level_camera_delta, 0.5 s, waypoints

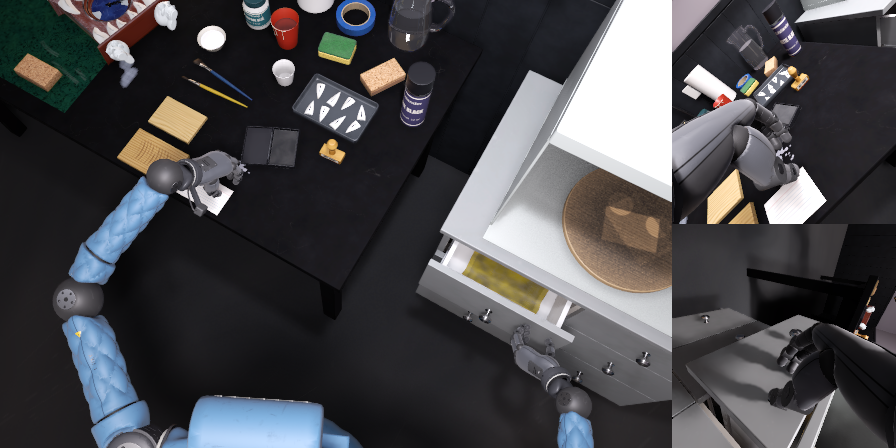R 480 1481 230, 42 56 72, -91 31 29, 34, tips 17 21 124, 26 72 125, 6 72 125, -15 72 121. L -270 1292 565, 0 100 0, -67 0 -74, 33, tips 17 -22 123, 26 -71 125, 6 -71 125, -15 -71 121. Camera 1598, -1 94 34, 100 1 0

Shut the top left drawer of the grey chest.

R536501559500500500499t500500500i500500500m500501500r500501501 L500500500500500500501t500500500i500500499m500500499r500500500
